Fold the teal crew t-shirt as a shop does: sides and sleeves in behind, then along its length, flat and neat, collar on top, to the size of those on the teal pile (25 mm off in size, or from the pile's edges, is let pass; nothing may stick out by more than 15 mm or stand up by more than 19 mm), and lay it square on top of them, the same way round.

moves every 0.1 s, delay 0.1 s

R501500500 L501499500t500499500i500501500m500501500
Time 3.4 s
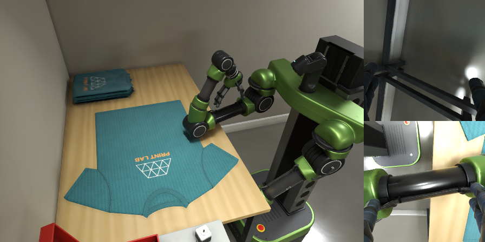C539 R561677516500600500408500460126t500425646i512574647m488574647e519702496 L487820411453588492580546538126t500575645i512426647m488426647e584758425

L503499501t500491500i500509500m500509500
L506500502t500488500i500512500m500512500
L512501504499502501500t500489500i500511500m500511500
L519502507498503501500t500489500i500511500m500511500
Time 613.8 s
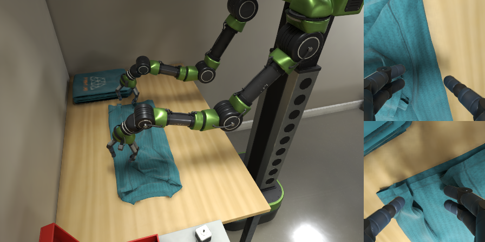C539 R423704552486599494599514493056t500463646i512536647m488536646e531670575 L443696438485599494402485512055t500537645i512464647m488464647e551660464

R495492496503500493500 L530484496500516494500
R493493496503500493500 L530487496500516494500
R492494496503500492500 L529488497501516495500
R491495495503500492500 L528490497501517495500
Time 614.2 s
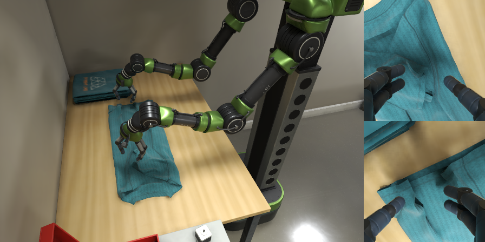C539 R421702551495600497600505494056t500463646i512536647m488536646e524666572 L453691437490599496405492531055t500537645i512464647m488464647e554662461

R490495494503500493500 L528490497501517495500
R490496494503500493500 L528491497501517495500
R491497494503500493500 L529491498501516496500
R490498494503500493500 L530493499501516496500
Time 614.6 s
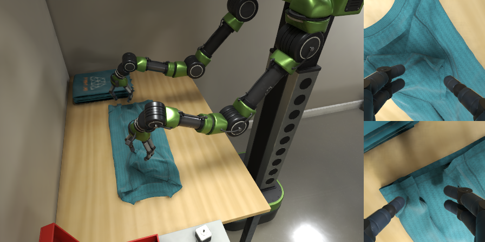C539 R417701549504600501600496494056t500463646i512536647m488536646e515659569 L463688436495600498413496550055t500537645i512464647m488464647e556663459

R489499494503500493500 L530494499501517496500
R488501493503500493500 L529496500501517496500
R487502493504500493500 L529498501501517496500
R488504493504500493500 L529499502500517498500
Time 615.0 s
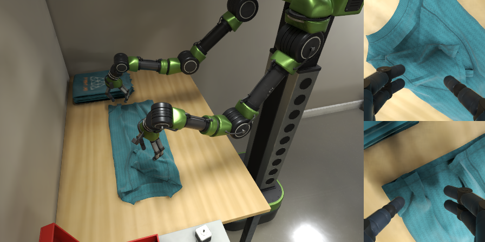C539 R413702546513599505599487493056t500463646i512536647m488536646e507650566 L473687436499600500426499567055t500537645i512464647m488464647e559665458

R490504494503500493500 L529499503500517499500
R494507496502500495500 L528499504500516499500
R497508498502500496500 L526499504500514499500
R499511500 L522499504500512499500
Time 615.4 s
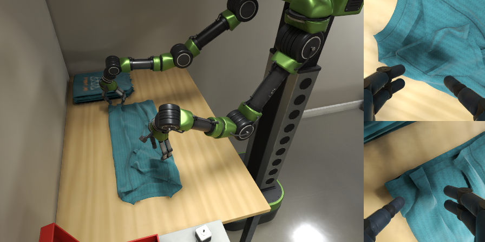C539 R410704544521597509598480493056t500463646i512536647m488536646e499640563 L483686437499600500440500580055t500537645i512464647m488464647e564668458

R500511500 L518500504500510499500
R501510501500500500500 L512499503500507500500
R501506501 L508500502501505500500
L505499501
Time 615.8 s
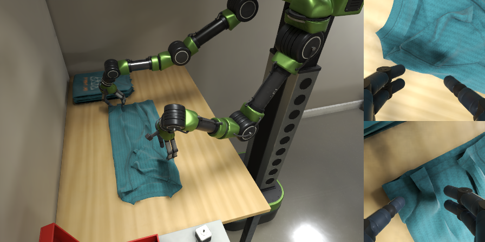C539 R410708544522597509597479493056t500463646i512536647m488536646e498638563 L487686438499600500448500585055t500537645i512464647m488464647e566669459

hold
R502499500
hold
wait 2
R502499501
